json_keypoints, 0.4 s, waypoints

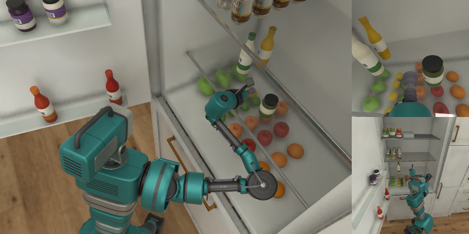R 448 -393 135, 77 -55 -31, -58 -81 -1, 40. Camera -289 -322 971, 54 16 -83, 30 -95 1
{"arm": {"points": [355.2, -326.9, 172.8, 465.6, -368.5, 135.5, 430.7, -417.3, 135.0]}}

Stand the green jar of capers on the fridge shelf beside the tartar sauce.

{"arm": {"points": [338.7, -318.5, 169.4, 440.3, -377.8, 131.1, 397.7, -420.1, 130.8]}}
